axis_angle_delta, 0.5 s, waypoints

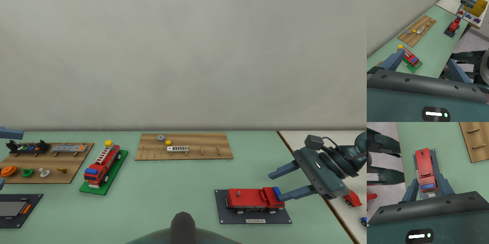R 313 -259 117, 1 62 -78, 100 -1 1, 49. L 290 335 278, 38 -73 -57, -90 -42 -6, 110. Base. Head 0 40. Camera 114 0 509, 77 0 -64, 0 -100 0

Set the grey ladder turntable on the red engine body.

right position: 6.9 8.9 0.5; rotation: 0.16 -0.46 -0.87 0.3
left position: 0.0 0.0 0.0
base: 0.0 0.0 0.0
head: 0.1 0.0
